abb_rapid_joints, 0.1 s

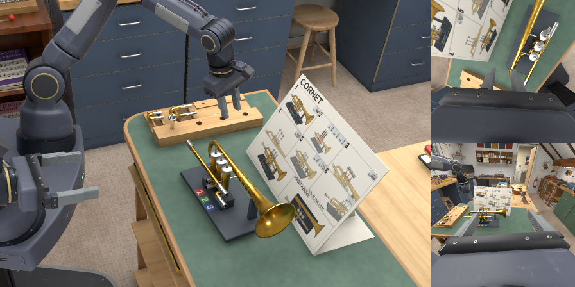R joints 39 -38 -15 137 65 72 59, 292 -263 399, 86 48 -15, 50 -85 13, 110. L joints 17 34 39 84 -47 68 -12, 559 192 240, 24 -1 -97, -68 -72 -16, 33. Torso joints 576. Base. Camera 542 -982 1130, -1 76 -65, 99 7 7
T_ROB_R: MoveAbsJ [38.6,-37.9,-15.4,137.0,65.0,72.3,59.1], vmax, fine, tool0;
T_ROB_R: g_MoveTo 110.0;
T_ROB_L: MoveAbsJ [16.5,33.8,39.4,83.7,-47.3,67.9,-11.8], vmax, fine, tool0;
T_ROB_L: g_MoveTo 33.5;
Set_torso [575.9];
Set_base [0.0,0.0,0.0];

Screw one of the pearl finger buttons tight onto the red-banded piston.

T_ROB_R: MoveAbsJ [38.7,-38.0,-15.4,137.0,65.0,72.2,59.2], vmax, fine, tool0;
T_ROB_L: MoveAbsJ [22.4,29.4,36.8,86.8,-47.6,60.6,1.2], vmax, fine, tool0;
